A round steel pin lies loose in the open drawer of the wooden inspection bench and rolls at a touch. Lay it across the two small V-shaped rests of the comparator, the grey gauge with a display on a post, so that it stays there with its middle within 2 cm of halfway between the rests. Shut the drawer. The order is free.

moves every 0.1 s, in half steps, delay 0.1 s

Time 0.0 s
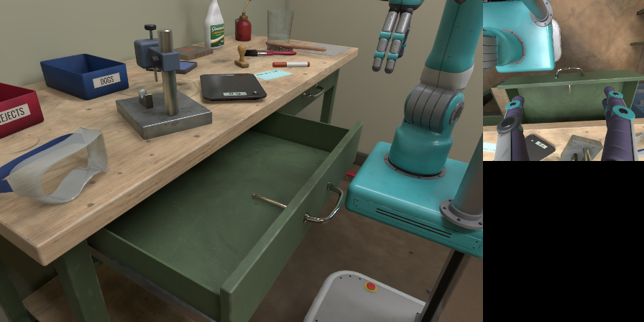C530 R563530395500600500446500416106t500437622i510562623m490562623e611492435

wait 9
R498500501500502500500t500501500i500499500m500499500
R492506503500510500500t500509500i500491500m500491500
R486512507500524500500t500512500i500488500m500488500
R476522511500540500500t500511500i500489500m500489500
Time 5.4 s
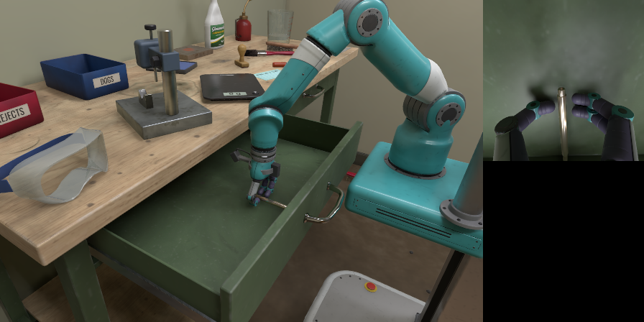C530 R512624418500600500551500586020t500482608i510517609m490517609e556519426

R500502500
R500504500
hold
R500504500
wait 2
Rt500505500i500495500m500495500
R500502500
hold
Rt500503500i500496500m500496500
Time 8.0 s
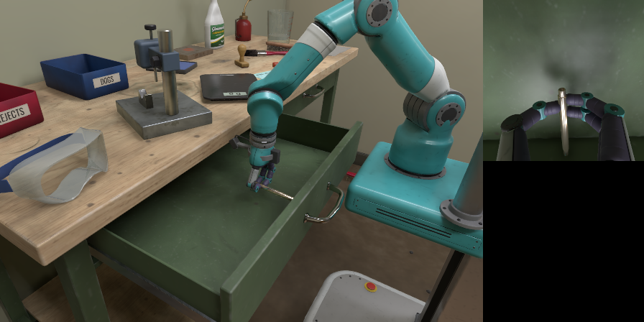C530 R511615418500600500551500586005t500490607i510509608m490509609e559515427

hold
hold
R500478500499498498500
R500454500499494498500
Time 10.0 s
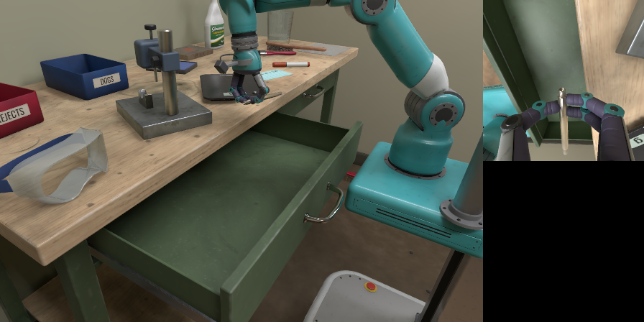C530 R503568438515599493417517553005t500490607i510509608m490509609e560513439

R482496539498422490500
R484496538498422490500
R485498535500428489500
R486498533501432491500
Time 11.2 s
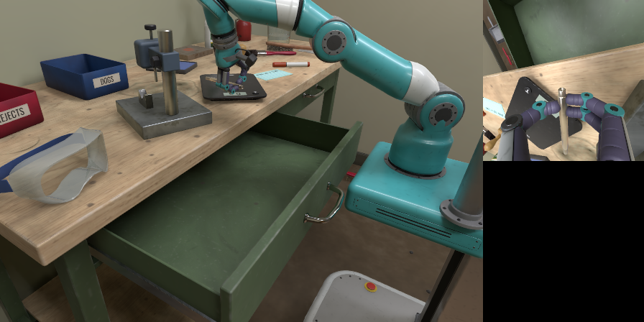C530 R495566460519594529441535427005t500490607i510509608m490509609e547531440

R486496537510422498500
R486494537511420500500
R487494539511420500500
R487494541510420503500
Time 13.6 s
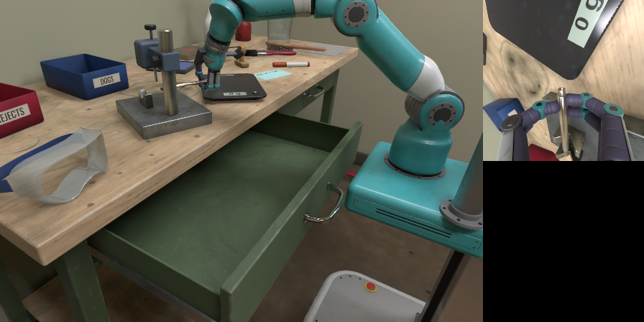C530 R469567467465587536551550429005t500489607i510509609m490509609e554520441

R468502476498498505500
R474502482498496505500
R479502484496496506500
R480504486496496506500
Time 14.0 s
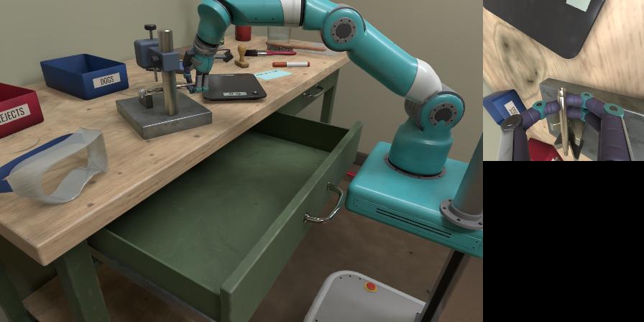C530 R463567463462586534550550429005t500489607i510509609m490509609e550526440

R481504488495496508500
R481502488495494508500
R483504487494494507500
R485504488496496506500
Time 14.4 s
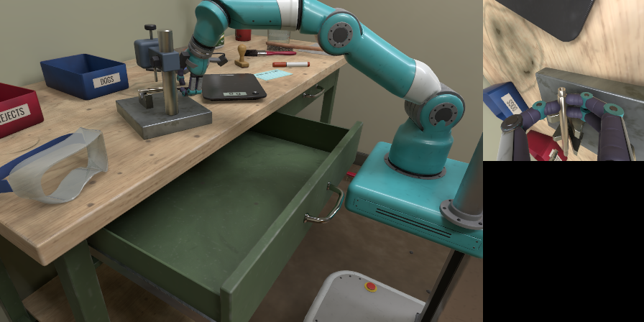C530 R459568460457585530550550430005t500489607i510509609m490509609e549527440

R491502493498498505500
hold
hold
hold
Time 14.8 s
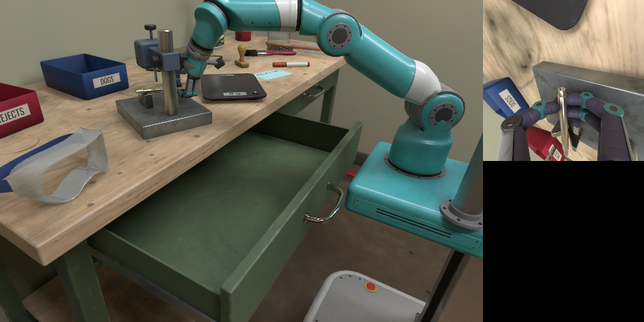C530 R457569459454585528550550429005t500489607i510509609m490509609e549527439

Rt500511494i500489493m500488491
R500498500t500508496i500492495m500491493
Rt500506498i500494496m500492494
R500498500t500504498i500495497m500494495
Rt500504498i500496498m500495496
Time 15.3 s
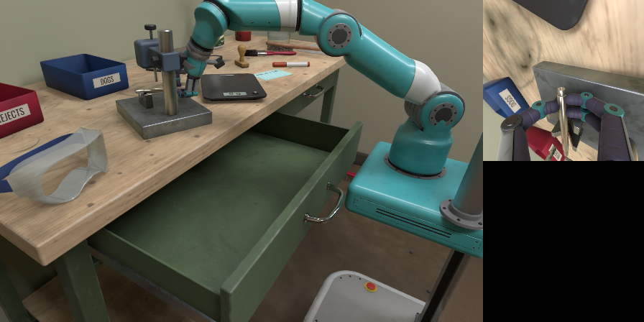C530 R457568459454585528550550429006t500488609i510508608m490508608e549527439

Rt500503499i500498499m500496498
Rt500502500i500499500m500499500
Rt500500499i500501500m500501500
Rt500499499i500502500m500502500
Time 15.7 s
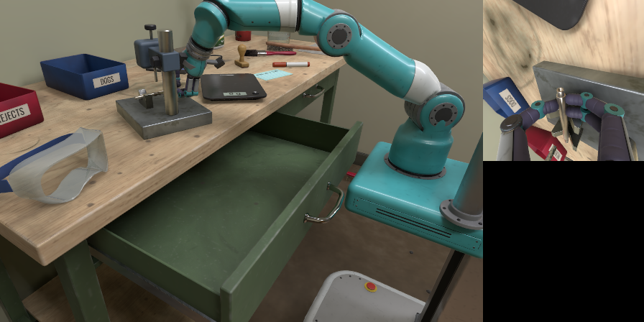C530 R457568459454585528550550429007t500487610i510509609m490509609e549527439

Rt500497499i500504500m500504500
Rt500495500i500504500m500505500
Ri500506500m500505500
Ri500504500m500504500
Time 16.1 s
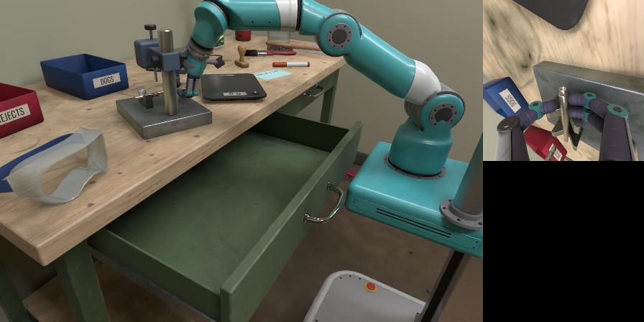C530 R457568459454585528550550429014t500484609i510513609m490513608e549527439

Rt500499499
hold
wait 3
R516494509
R533488515
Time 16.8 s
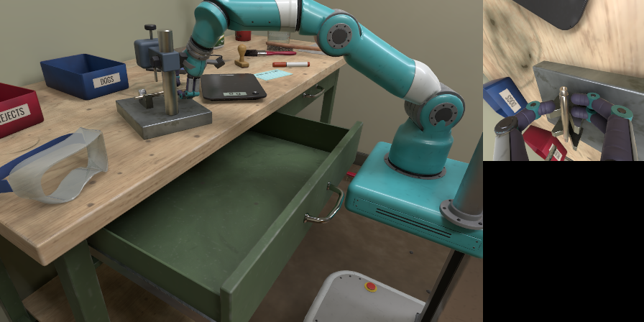C530 R457568459454585528550550429019t500482608i510516609m490516609e549527439

R550484507499498498500
R555486488
R559494453500496496500
R561502422502494495500
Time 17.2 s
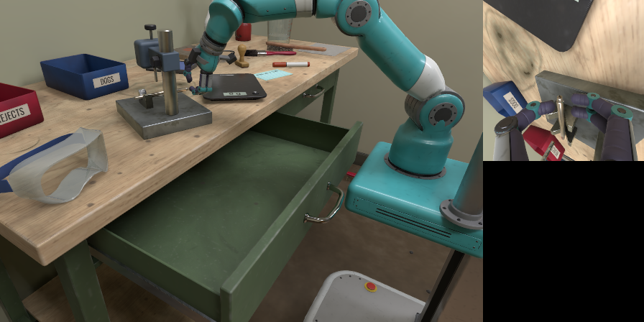C530 R467566459454585527551550430019t500482608i510516609m490516609e558515440

R564506402502492493500
R566508395500492494500
R569510393502492493500
R569512393502490493500
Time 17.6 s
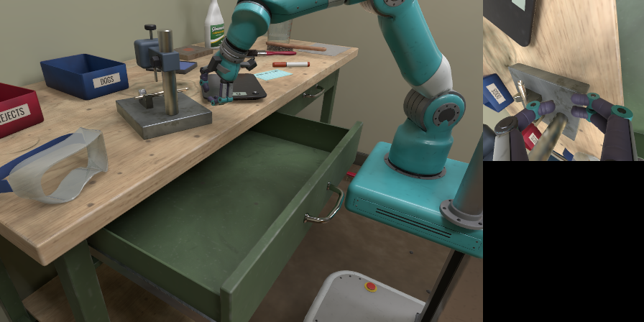C530 R482567437456586526557549434019t500482608i510516609m490516609e572504430

R567514392501490491500
R567518392501492491500
R567522394502492493500
R569524393502490493500
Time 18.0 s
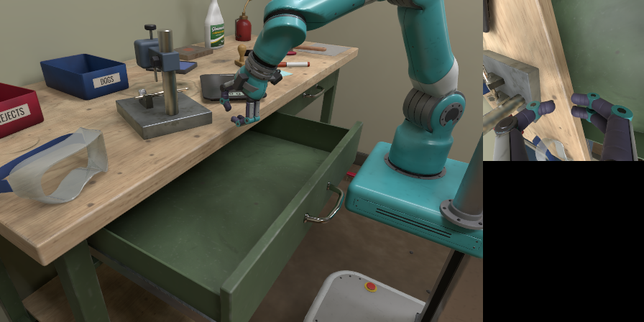C530 R495569416458588524563547438019t500482608i510516609m490516609e578501424

R567524392500490494500
R567524392500492494500
R567526392502492493500
R567526392502490493500
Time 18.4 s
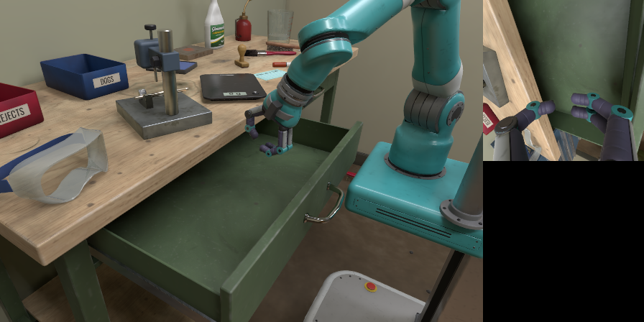C530 R510575393460589523569546443019t500482608i510516609m490516609e583501416

R567526392502490493500
R567526394502490493500
R563538400502492493500
R553552412502492495500
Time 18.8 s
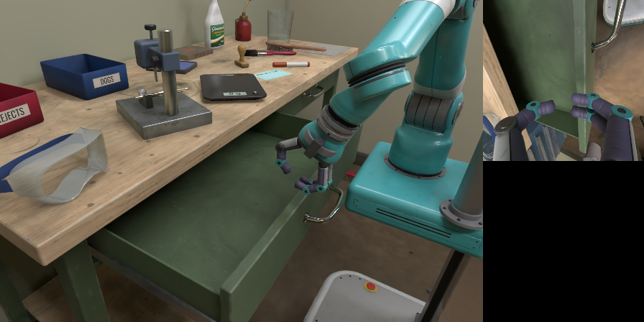C530 R526581368462590522575544450019t500482608i510516609m490516609e586506401

R535572438
R517588466499498498500
R504594488499498498500
R499596498
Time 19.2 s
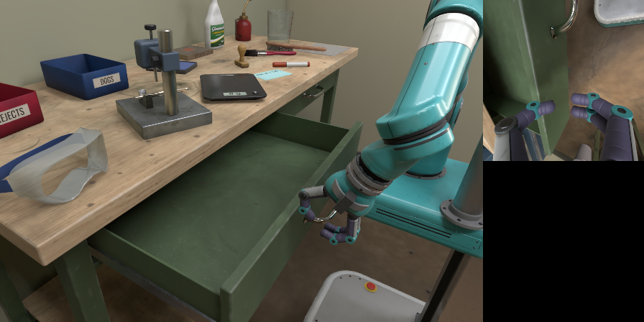C530 R532595357463590522577543453019t500482608i510516609m490516609e584512393

R496592501
R497586503
R497566503
R498544501
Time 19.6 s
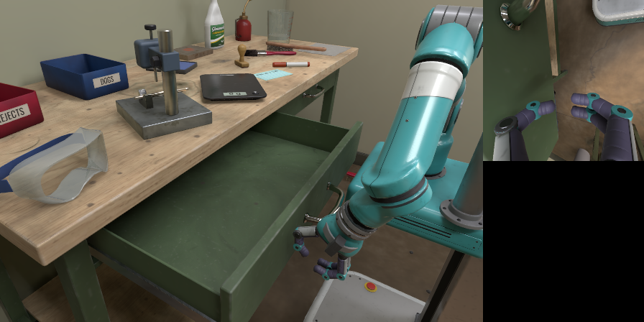C530 R532617357464590522578543454019t500482608i510516609m490516609e579523385

R498522501
hold
hold
hold
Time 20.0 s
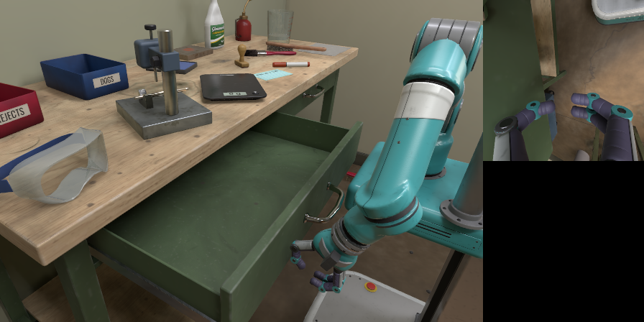C530 R531621357463591522578543453019t500482608i510516609m490516609e578524384

hold
R489498506
R480498514
R474500516
R472500517
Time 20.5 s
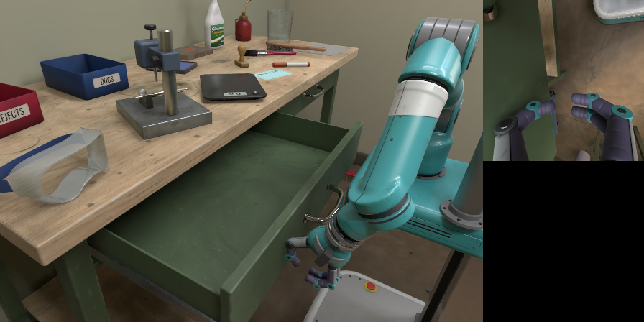C530 R529621358464591522578542453019t500483608i510516609m490516609e577524385

R458500524501500504500
R442502534505500509500
R428502542506500511500t500500501m500501501
R419500547507500512500
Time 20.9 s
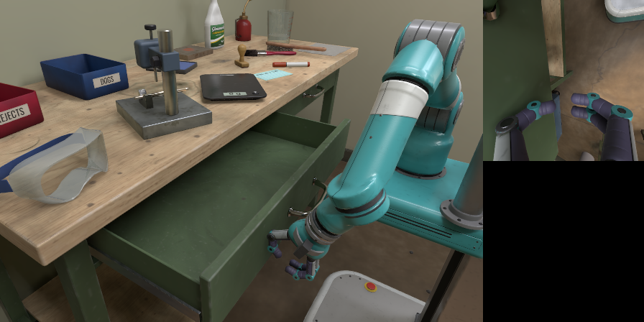C530 R519621364460588524576547455018t500483608i510516609m490516609e573526387

R414500551507500514500t500499501
R415500553509500514500
R414500551509500512500
R416500550507500514500
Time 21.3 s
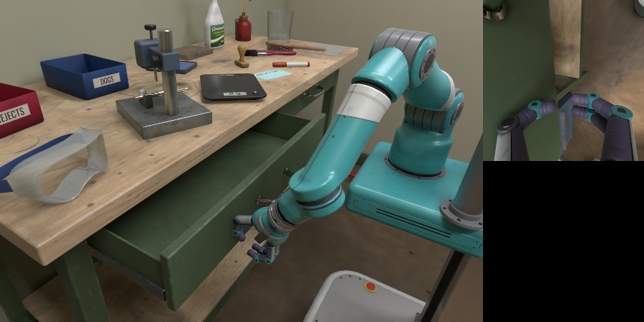C530 R498621377451582530570558458018t500484608i510516609m490516609e563531392

R416500550507500514500
R416500550507500514500t500497500
R416502550507500514500
R418502549507500514500
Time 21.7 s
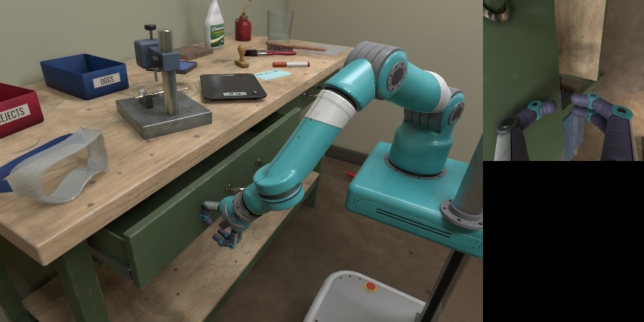C530 R480621388443574535564567462018t500484608i510516609m490516609e555538397

R423500545507500512500t500497501
R432500540507500512500
R449500529
R465500519502498506500
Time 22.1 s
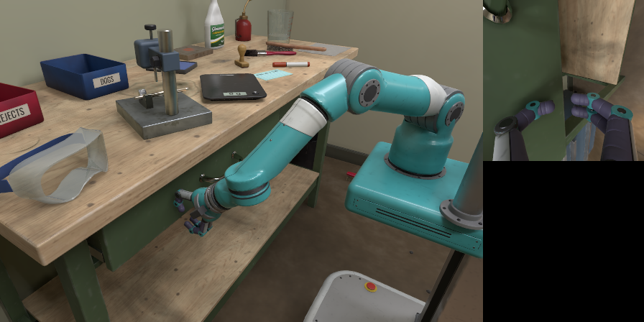C530 R465621397438568538558573465021t500481608i510516609m490516609e549546401

R476500515t500501500
R481500511
R483500511t500502500
R484500510
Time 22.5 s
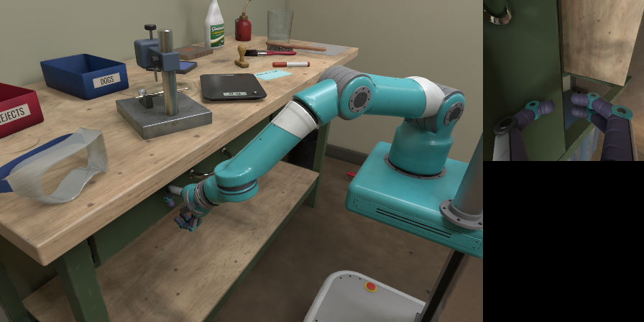C530 R461621399436567538557574466020t500482608i510516609m490516609e548549403

R489500506
hold
hold
Rt500498501
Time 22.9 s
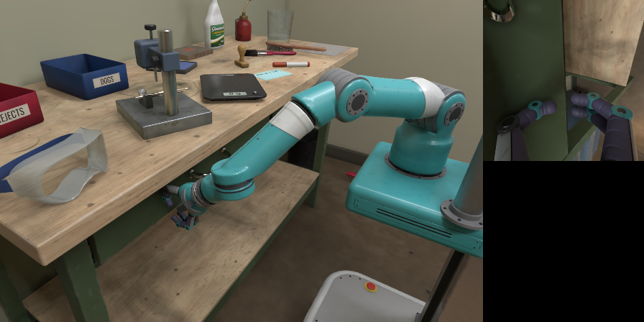C530 R460621400436566538557575466017t500485607i510516609m490516609e547550404

R498502501t500497501
R511500494
R525496487t500496501
R539490477t500499500
R545484473t500496500i500504500m500504500
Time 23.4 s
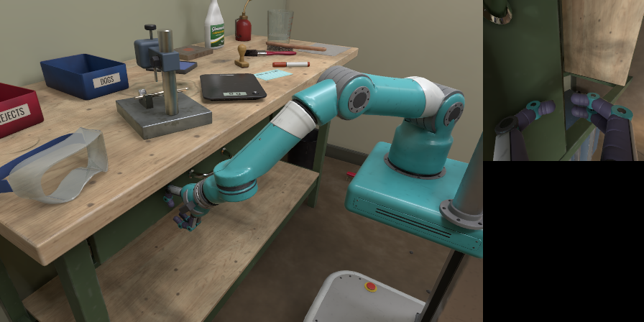C530 R463620398436567538557575466020t500482608i510516609m490516609e549546402

R549478471t500489501i500513500m500512500
R548472474t500488500m500512500
R537474480t500491500i500510500
R525482487
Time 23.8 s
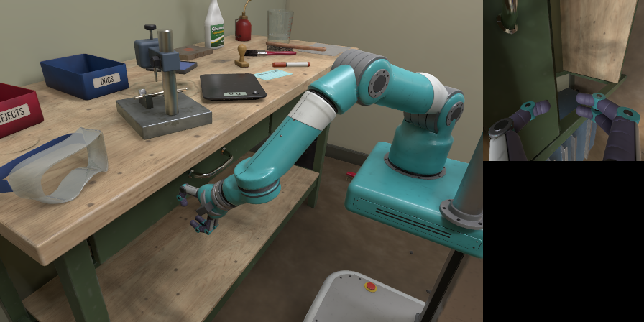C530 R472616393436567538557574466036t500474609i510524609m490524610e553539399

R512492493
hold
hold
hold
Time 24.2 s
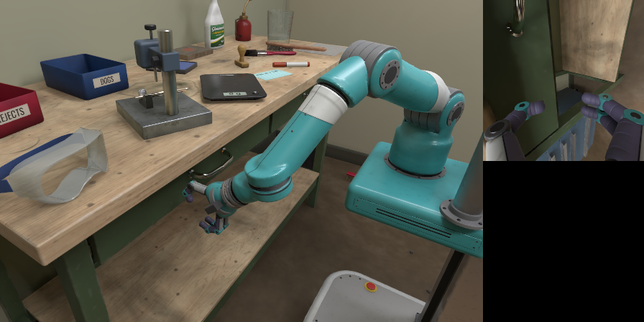C530 R475613391436567538557574466045t500470608i510529609m490529610e555536398

hold
hold
hold
hold
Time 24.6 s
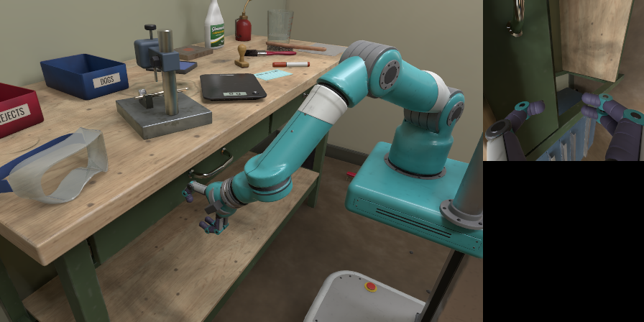C530 R475614391436567538557574466045t500470608i510529609m490529610e555536398

R500500500
hold
hold
hold
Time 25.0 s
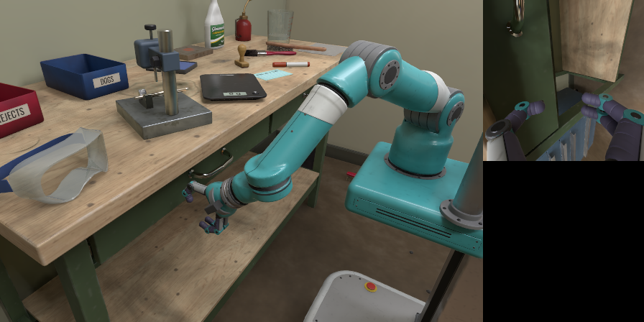C530 R475614391436567538557574466045t500470608i510529609m490529610e555536398

done
